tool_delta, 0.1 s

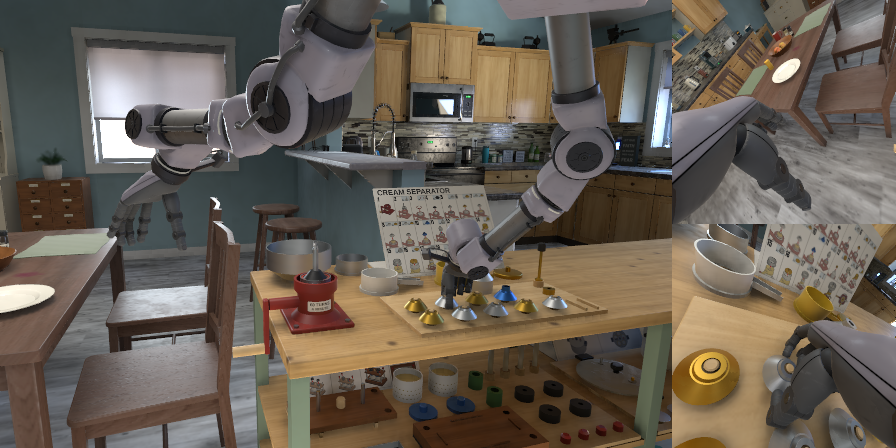R 282 420 1111, -7 100 1, 22 1 98, 31, tips 16 14 110, 24 77 110, 5 44 70, -11 41 63, -27 38 58. L -326 195 836, 0 100 0, 89 0 -46, 96, tips 15 12 123, 26 -105 124, 5 -106 125, -16 -106 122, -40 -102 103. Base. Camera 1241, 0 19 98, 100 0 0

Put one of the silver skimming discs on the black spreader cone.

R500498499500500500483t500505499i500496499m500500498r500500499l500501498 L499500500 B500500500
